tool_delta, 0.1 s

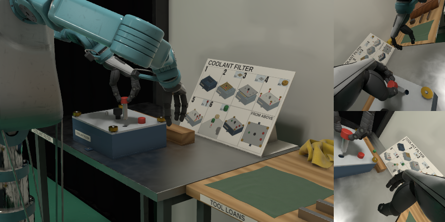R 22 364 1369, 0 100 0, 47 0 89, 49, tips 16 15 124, 23 79 125, 6 79 125. L -136 324 1491, 0 100 0, -99 0 -13, 17, tips 15 -30 124, 24 -60 124, 7 -64 125. Base. Camera 511, 0 24 97, 100 0 0

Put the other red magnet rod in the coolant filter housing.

R500500500500500500499t501500500i500500500m500500500 L503501506500500500485t502483494i499506498m499509496 B500500500
